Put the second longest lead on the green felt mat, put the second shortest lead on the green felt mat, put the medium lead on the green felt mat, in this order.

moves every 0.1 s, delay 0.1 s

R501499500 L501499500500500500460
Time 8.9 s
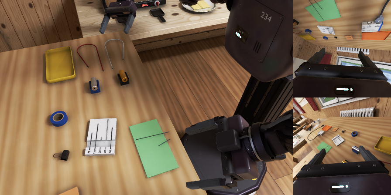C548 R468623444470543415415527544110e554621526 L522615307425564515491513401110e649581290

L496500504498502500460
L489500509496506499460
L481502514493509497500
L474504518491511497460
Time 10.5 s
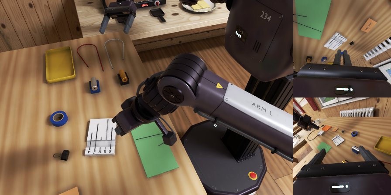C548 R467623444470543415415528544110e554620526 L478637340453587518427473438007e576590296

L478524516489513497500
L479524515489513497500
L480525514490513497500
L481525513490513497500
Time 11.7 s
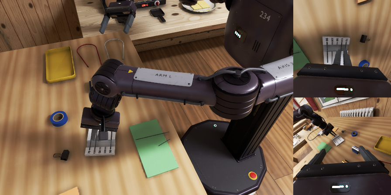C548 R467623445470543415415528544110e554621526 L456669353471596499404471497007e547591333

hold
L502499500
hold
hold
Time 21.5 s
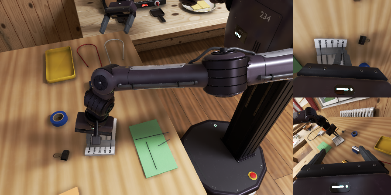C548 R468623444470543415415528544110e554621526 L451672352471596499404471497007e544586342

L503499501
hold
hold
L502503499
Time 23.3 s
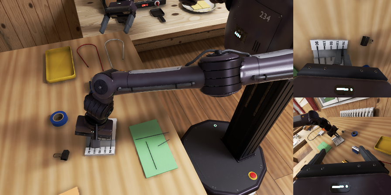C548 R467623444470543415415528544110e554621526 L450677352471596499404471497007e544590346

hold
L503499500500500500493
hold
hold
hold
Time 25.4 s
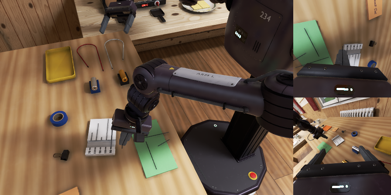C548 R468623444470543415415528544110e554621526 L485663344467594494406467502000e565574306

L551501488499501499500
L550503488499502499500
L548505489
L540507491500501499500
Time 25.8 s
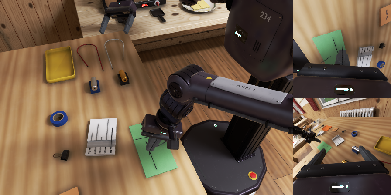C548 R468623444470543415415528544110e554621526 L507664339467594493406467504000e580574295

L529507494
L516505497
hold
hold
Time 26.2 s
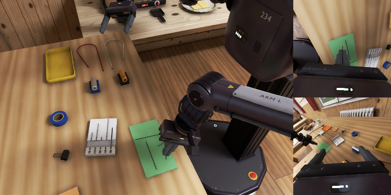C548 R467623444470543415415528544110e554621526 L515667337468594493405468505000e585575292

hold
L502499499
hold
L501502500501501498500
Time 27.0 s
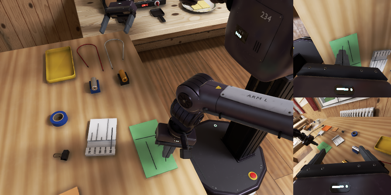C548 R467623444470544415415528544110e554621526 L515671337484599497401484504000e578576295

L502512500503500486500
L502511500502500489500
L502509500501500495500
L502507500
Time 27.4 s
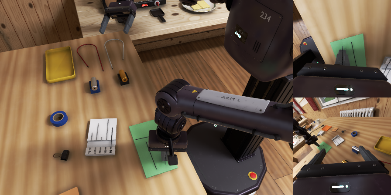C548 R467623444470543415415528544110e554621526 L515677338500600500400500504000e572578299

L501505499
L501503499
hold
hold
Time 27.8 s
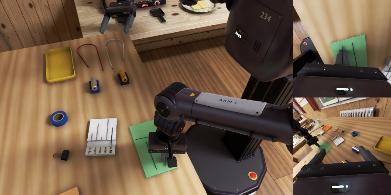C548 R467623444470543415415528544110e554621526 L515678338500600500400500504000e571579299

hold
hold
hold
L499499500
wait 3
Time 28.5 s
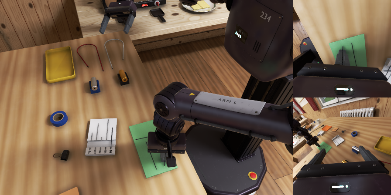C548 R467623444470543415415528544110e554621526 L514678338500600500400500504000e571579300

L501500499500500500510
L501500499500500500509
hold
hold
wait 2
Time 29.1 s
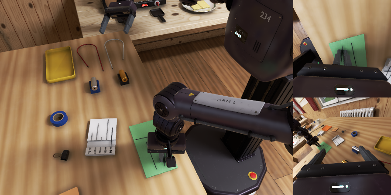C548 R467623444470543415415528544110e554621526 L514678338500600500400500504009e571579300

L501498500
L501494500
L500488500500499502500
L495482502500499506500
L488480504499499511500
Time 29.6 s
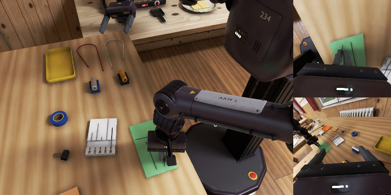C548 R467623444470543415415528544110e554621526 L514674338497600500400497503009e573577299

L481483507499499515500
L473486510499499517500e500496501
L463489513498498517500e491498507
L456492515499498514500e482500514
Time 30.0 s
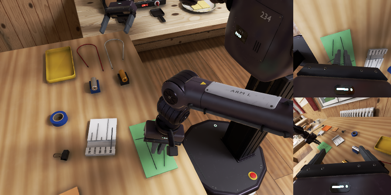C548 R468623444470543415415528544110e554621526 L503667342475597498403475502009e573575299

L453496516e472503523
L453500516501499501500
L454506516502498497500
L459510513502498496500
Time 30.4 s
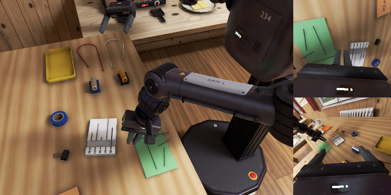C548 R467623444470544415415528544110e554621526 L482667349467595497405467499009e559577312

L470514510502499497500
L482513505
L494507501501500500500
hold
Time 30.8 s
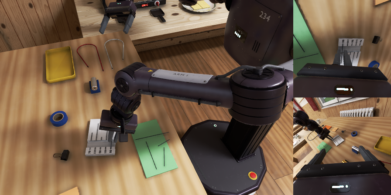C548 R467623445470543415415528544110e554621526 L469672353472596499404472497009e552581322

L502499499
hold
L501501499
L500505499500499500500
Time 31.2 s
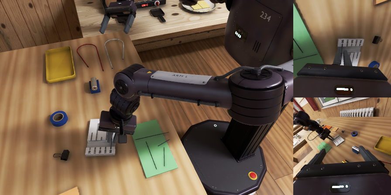C548 R468623444470543415415528544110e554621526 L469672353472596499404472497009e552582321

L500508499
L500508500
L500507500
L500505499
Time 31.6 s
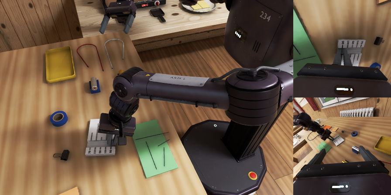C548 R467623444470543415415528544110e554621526 L469676353472596499404472496009e551584323

L501502499
hold
hold
L501499500500500500491
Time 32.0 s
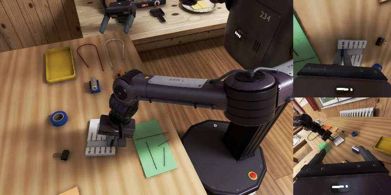C548 R467623444470543415415528544110e554621526 L468677353472596499404472496009e551584323

hold
hold
hold
hold
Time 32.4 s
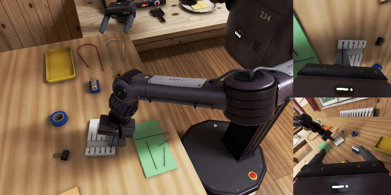C548 R467623444470543415415528544110e554621526 L468677353472596499404472496001e551584323

L502498499
L501496499
L501492499
L502489500
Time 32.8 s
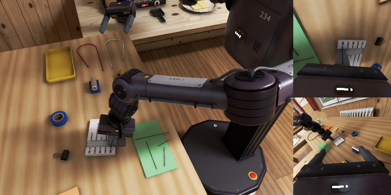C548 R467623444470543415415528544110e554621526 L468676353472596499404472496000e551583323

L508483497499497502500
L516477492499494503500
L528478485500492504500
L540484479500490504500
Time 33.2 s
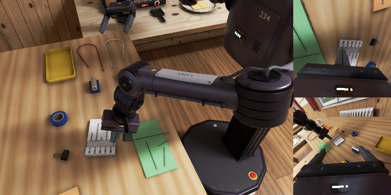C548 R467623445470543415415528544110e554621526 L475667350468595496406468489000e557578314

L546491476501490503500
L546497476503490501500
L539503480504491500500
L529506485503493500500
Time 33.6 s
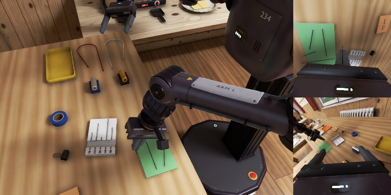C548 R468623444470543415415528544110e554621526 L494665339466594494410465474000e572577299

L517505492501496500500
hold
L502500500
hold
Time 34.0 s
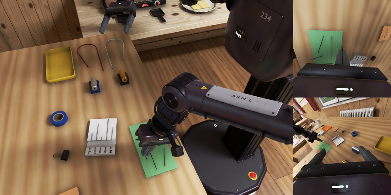C548 R467623445470543415415528544110e554621526 L498667337466594494411466470000e576578296

L502500499501500499500
L501504499501500495500
L501509500502500490500
L501512500503500486500
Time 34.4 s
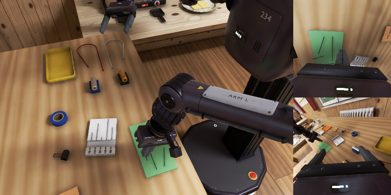C548 R468623444470543415415527544110e554621526 L498669337474596495408474470000e573579299

L500512500503500484500
L501512500503500485500
L502512500503500486500e477500523
L502510500502500491500e482496520
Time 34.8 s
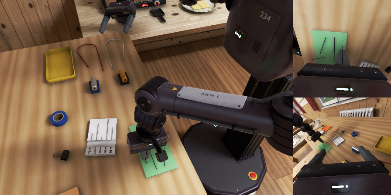C548 R467623444470544415415528544110e554621526 L498675338497600500405498469000e563580307

L501507500500500497500e491499510
L502506499e496502504
L502504499
hold
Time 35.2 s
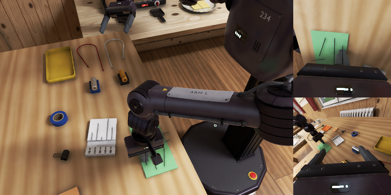C548 R468623444470543415415528544110e554621526 L498678338500600500405500469000e561580310

L501500500
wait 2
L501499499500500500510
L501499499500500500509
hold
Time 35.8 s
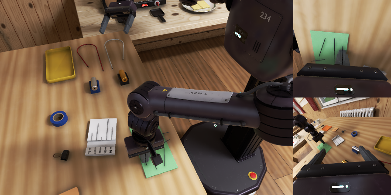C548 R468623444470543415415528544110e554621526 L498678338500600500405500469000e561580310

hold
hold
hold
hold
L502496500
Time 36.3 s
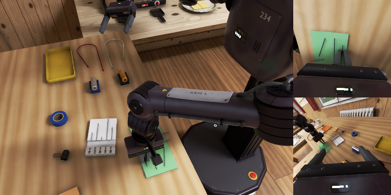C548 R467623444470543415415528544110e554621526 L498678338500600500405500469009e561580310

L502492500
L501485500
L501480500
L501484499
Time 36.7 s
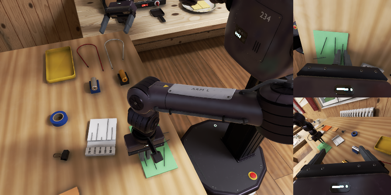C548 R467623444470543415415528544110e554621526 L498671338500600500405500469009e562577309

hold
hold
hold
L502487500500500504540
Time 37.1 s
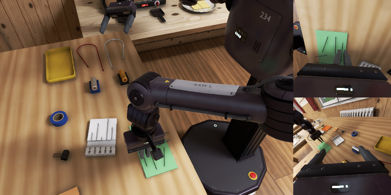C548 R467623444470543415415528544110e554621526 L498671337500600500405500469009e562576309

L503474500499500509540
L505467500498500512540
L506464501497500514540
L508465501497500514540
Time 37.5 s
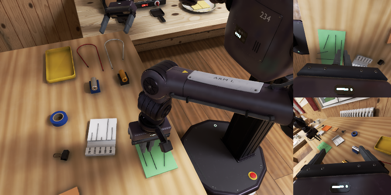C548 R468623444470543415415528544110e554621526 L499657338483598497406483469021e572570301

L509468501498500512538
L508476501499500510500
L507484500499500508500
L505491500
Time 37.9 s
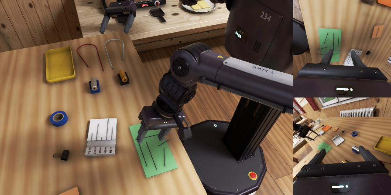C548 R468623444470543415415528544110e554621526 L503646338467594495411467470059e581566296

hold
hold
hold
hold
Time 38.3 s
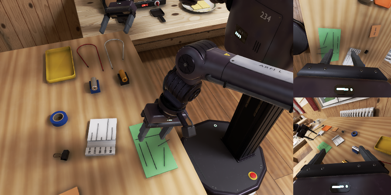C548 R467623444470543415415528544110e554621526 L503645339467594495411467470059e581566296

hold
hold
hold
hold
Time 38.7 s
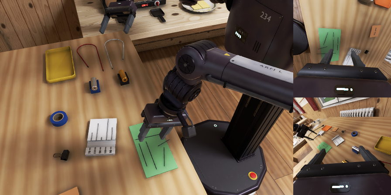C548 R468623444470543415415528544110e554621526 L503645338467594495411467470059e581566296

hold
hold
hold
hold
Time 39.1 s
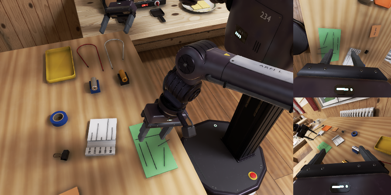C548 R467623444470543415415528544110e554621526 L503645338467594495411467470059e581566296

done
